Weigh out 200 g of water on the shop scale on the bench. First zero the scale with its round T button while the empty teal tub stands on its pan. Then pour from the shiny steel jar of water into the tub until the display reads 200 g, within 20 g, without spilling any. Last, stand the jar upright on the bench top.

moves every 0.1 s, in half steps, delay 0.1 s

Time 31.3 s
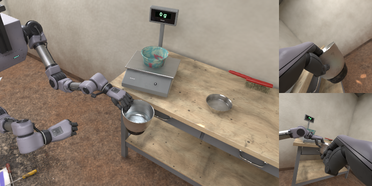C540 R428709436532571563579444524000t521544580i520547624m505544574r489540566l473538560e334710447 L489720478545585473429553547000t516460622i521444623m505448625r488444622l466425608e384720538

R502454500e500456500 L500450500l491502500e498458500
R502454500e500456500 L500448500r500505498l491503500e500456498
R502454500e500456500 L500448500l491503500e500456500
R502454498e500456500 L502448500l490503500e500456500
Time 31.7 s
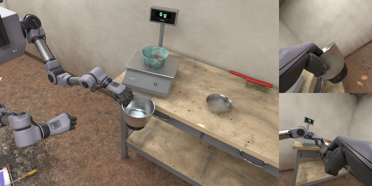C540 R428699436532571563579444524000t521544580i520547624m505544574r489540566l473538560e334700447 L489710478545585473429553547000t516460622i521444623m505448625r488444622l466425608e384710538

R502454498e500456500 L502450500l490502501e500456500
R502456498e500456500 L502450500l490503501e500456500
R502456500e500456500 L502450500l490503500e500456500
R502454500e500456500 L502448500l490503500e500456500
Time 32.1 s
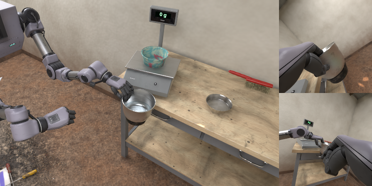C540 R428690436532571563579444524000t521544580i520547624m505544574r489540566l473538560e334690447 L489700478545585473429553547000t516460622i521444623m505448625r488444622l466425608e384701538

R502452500e502454500 L500446500r500506498l490503500e498456498
R502454498e502456500 L500448500l490503500e498456498
R502458498e500456500 L500454498l490503500e498458500
R502466500e500458500 L502462500l490503500e498460502
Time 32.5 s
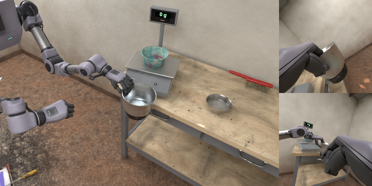C540 R428680436532571563579444524000t521544580i520547624m505544574r489540566l473538560e334680447 L489690478546585473429553547000t516460622i521444623m505448625r488444622l466425608e384691538

R502472500e500466502 L502468500l489503500e498468502
R502478500e500476500 L500472500l489503500e498478500
R502486498e500488500 L500478500l489502500e500488500
R502490498 L500484500l489502500
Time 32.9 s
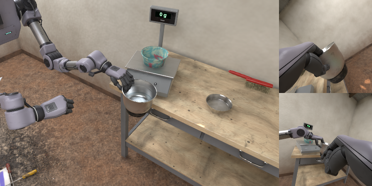C540 R428675436532571563579444524000t521544580i520547624m505544574r489540566l473538560e334673447 L489685478546585473429553547000t516460622i521444623m505448625r488445622l466425608e384683539

R502494500 Li499514494r500506497l489503500
Ll489503500
Ll489503501
Ll489503501
